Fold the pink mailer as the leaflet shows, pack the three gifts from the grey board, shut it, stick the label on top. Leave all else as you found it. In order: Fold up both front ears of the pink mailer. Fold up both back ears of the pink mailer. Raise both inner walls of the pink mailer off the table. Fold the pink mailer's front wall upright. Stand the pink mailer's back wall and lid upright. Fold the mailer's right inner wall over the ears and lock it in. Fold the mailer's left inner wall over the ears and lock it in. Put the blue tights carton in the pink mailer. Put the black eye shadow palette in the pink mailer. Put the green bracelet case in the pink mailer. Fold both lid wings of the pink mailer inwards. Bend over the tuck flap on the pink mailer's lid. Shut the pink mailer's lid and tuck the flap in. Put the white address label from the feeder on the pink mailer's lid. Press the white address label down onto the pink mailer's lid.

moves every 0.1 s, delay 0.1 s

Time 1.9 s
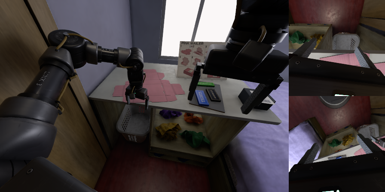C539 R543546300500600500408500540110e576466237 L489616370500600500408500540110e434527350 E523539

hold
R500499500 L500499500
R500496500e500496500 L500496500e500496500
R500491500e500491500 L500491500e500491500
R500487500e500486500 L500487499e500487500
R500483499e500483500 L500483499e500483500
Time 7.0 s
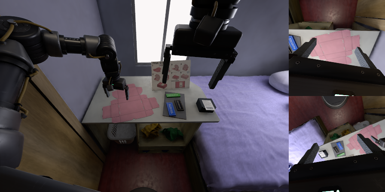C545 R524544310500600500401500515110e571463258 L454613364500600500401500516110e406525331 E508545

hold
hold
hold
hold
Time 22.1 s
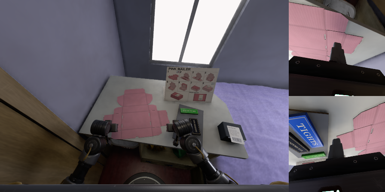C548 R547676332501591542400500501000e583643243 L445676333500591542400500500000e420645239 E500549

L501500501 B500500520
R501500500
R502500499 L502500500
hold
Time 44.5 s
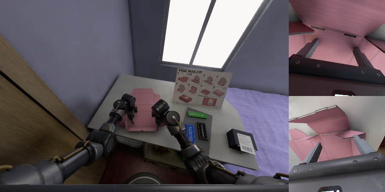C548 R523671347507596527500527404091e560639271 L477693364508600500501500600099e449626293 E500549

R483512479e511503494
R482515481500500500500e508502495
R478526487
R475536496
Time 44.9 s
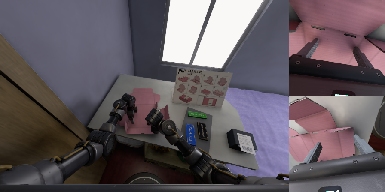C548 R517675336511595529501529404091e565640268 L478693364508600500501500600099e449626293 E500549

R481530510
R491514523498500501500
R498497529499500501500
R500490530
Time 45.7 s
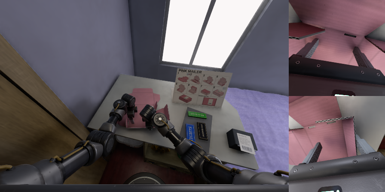C548 R510684348511597520500521402092e553635279 L477693364508600500500500600099e449626293 E500549

R500515507488501501500
hold
hold
R500501504
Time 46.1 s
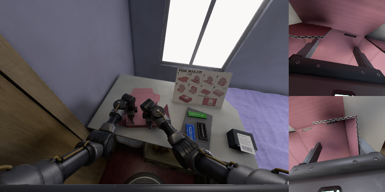C548 R510689351510599504498504400091e545631284 L478693364508600500500500600099e449626293 E500549

hold
R500505504496500499500
R501513505489500499500
R501518505487500500500 L500517497
R500520504 L500513498
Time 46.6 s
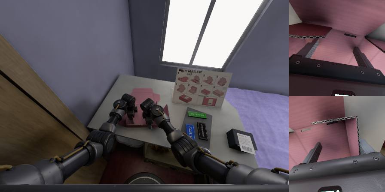C548 R510690351511599498498498400091e543629287 L477693365508600500500500600099e449626294 E500549

R500516502 L499501500
R500517501 L499484503502501501500
R500516501497499500500 L498476516503500502500
L498482534504500502500
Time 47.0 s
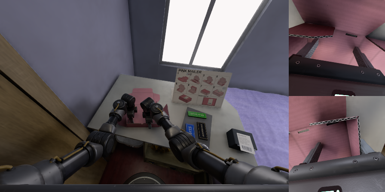C548 R510692352510599495498495400089e542627289 L477690364507600501501499600100e449627292 E500549

L497495547503500502500
L496503552503500502500e502458545
L489505544503499502500e502460538
L480505531504499502500e495476523
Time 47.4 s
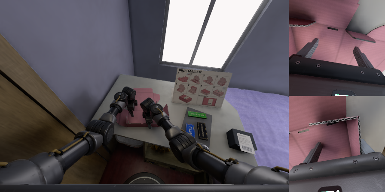C548 R510692352510599496498496400089e542627289 L476686379504600506501494600100e449616305 E500549

L474505518504499503500e488494507
R501515499 L474505509503500503500e486509496
L480505504502500502482e489513491
L490505499e492514489
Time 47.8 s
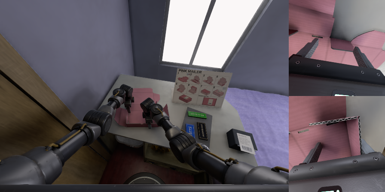C548 R510692352510599496498497400090e542627289 L468686386501599511500489599100e446611310 E500549

L497505496e495512489
L500505495500500500500e497511490
L500505493501500500500
L500502491502500500500
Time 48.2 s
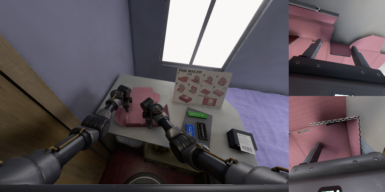C548 R510692352510599496498497400089e542628289 L465686385500599514500486599084e444616306 E500549

L501498487503501500500
L501494484503501500500
L501492480
L502491476497500500500
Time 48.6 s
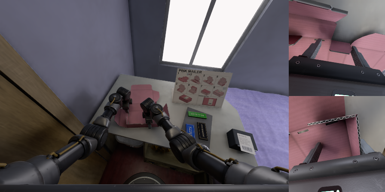C548 R510692352510599497498497400089e542627288 L466683381500598521500479598084e441624298 E500549

L502493473493500500494
L502496471489500500500
L501501472487500500487
L501506474486500500500
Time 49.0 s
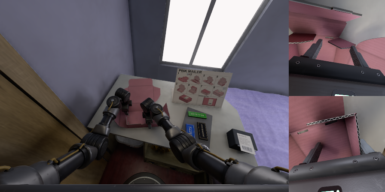C548 R510693352510599497498497400090e542627289 L466677372501599517500483599079e443629290 E500549

L502512477487500500489
L502517482489500500500
L502517489492500500500
L503515493
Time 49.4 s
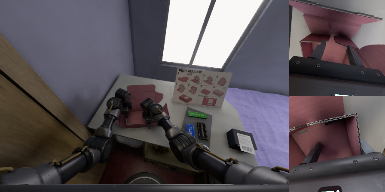C548 R510693353510599497498497400091e542627289 L467677364500600505500495600058e446630288 E500549

R502515499 L504515495
hold
hold
hold
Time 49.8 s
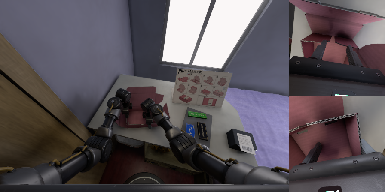C548 R510693352510599497498497400092e543628289 L468678363500600503501497600057e447630289 E500549

hold
hold
R502515500493500499496
R502515501
hold
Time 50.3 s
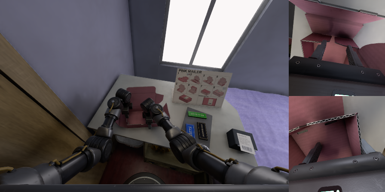C548 R510693352510599497499497400092e543628289 L468678363500600503501497600057e447630289 E500549

R502513500495500499500
R502501500501500500500
R502486498508500500500
R502470498513498502500
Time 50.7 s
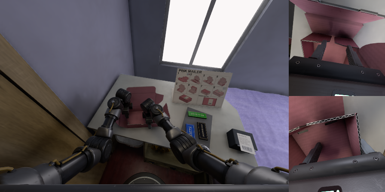C548 R510692352510600500499500400089e544629287 L468677362500600503500497600057e447630288 E500549

R501462498516497505500
R501461499516501507500
R502462501515506508500
R507463503514510508500
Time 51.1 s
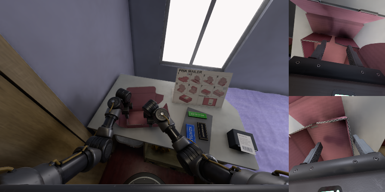C548 R511679351504598521499521402088e552636277 L468677362500600502500498600058e447630288 E500549

R514466504513513508500
R522470505512515508500
R527474507510516508460
R532479509509517508460
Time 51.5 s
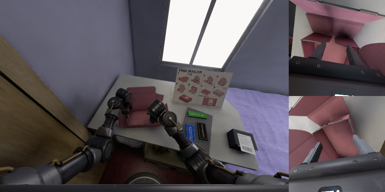C548 R515665351499592538480537409088e560639272 L468677362500600502500498600058e448630288 E500549

R533484510508517508460
R535488513508517508460
R535491515507517508460
R536496517507517509460
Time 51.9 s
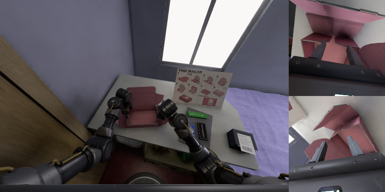C548 R529657355499587550456544422051e570639269 L468677362500600502500498600058e447630288 E500549

R535499518506517509463
R536500519506517510500
R535501520505517510500
R535504519504517510500
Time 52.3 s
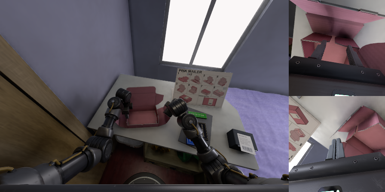C548 R543655361501582557434543439000e577640267 L468677362500600502500498600058e447630287 E500549

R533507519504517511500
R529516516504517512500
R523526513503517512500
R514534508502516512500e485505487
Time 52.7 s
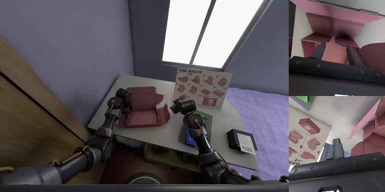C548 R556658367502579562416534459000e574641263 L468677362500600502500498600058e447630287 E500549

R506538504502515513500e479505487
R502541501501515514500
R502540501500514514500
R501537501498514515500
